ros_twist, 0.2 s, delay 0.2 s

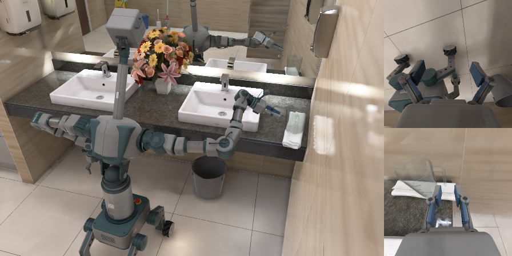R 473 -781 976, 13 -91 -40, -99 -12 -6, 29. L 233 333 442, 0 0 -100, 97 -23 0, 96. Base. Camera -1026 -830 1842, 78 28 -56, 34 -94 0

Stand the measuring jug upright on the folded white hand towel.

right_twist: {linear: {x: 0.000, y: 0.000, z: 0.000}, angular: {x: 0.00, y: 0.00, z: 0.00}}
right_gripper: {position: 0.029}
left_twist: {linear: {x: 0.000, y: 0.000, z: 0.000}, angular: {x: 0.00, y: 0.00, z: 0.00}}
left_gripper: {position: 0.096}
cmd_vel: {linear: {x: 0.000, y: 0.000}, angular: {z: 0.00}}
